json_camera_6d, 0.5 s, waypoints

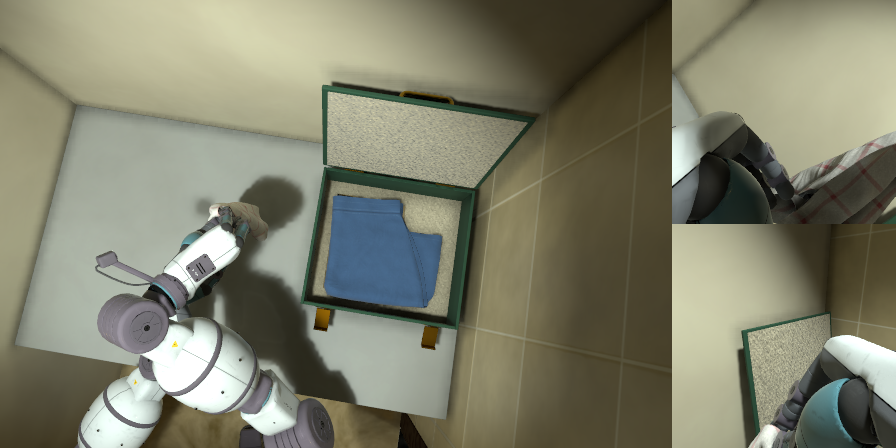R -209 -10 896, 2 -47 88, 92 -35 -21, 0, tips 21 48 155, 30 65 155, 5 61 155. L -278 76 1087, 77 -61 18, 63 77 -12, 30, tips 21 -33 153, 30 -83 155, 6 -84 154. Base. Camera 1330, 0 -15 -99
{"right": {"position": [-0.209, -0.010, 0.896], "rotation": [-0.402, -0.813, -0.422, 0.915, -0.346, -0.207], "gripper": 0.000, "thumb": [0.021, 0.048, 0.155], "index": [0.030, 0.065, 0.155], "middle": [0.005, 0.061, 0.155]}, "left": {"position": [-0.278, 0.076, 1.087], "rotation": [0.071, -0.206, -0.976, 0.630, 0.768, -0.116], "gripper": 0.030, "thumb": [0.021, -0.033, 0.153], "index": [0.030, -0.083, 0.155], "middle": [0.006, -0.084, 0.154]}, "base": [0.000, 0.000, 0.000]}

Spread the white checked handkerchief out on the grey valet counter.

{"right": {"position": [-0.209, -0.010, 0.896], "rotation": [-0.402, -0.813, -0.422, 0.915, -0.345, -0.206], "gripper": 0.000, "thumb": [0.026, 0.085, 0.138], "index": [0.028, 0.041, 0.145], "middle": [0.007, 0.049, 0.148]}, "left": {"position": [-0.261, 0.063, 1.091], "rotation": [0.071, -0.207, -0.976, 0.630, 0.768, -0.117], "gripper": 0.030, "thumb": [0.021, -0.032, 0.153], "index": [0.030, -0.083, 0.155], "middle": [0.006, -0.084, 0.154]}, "base": [0.000, 0.000, 0.000]}
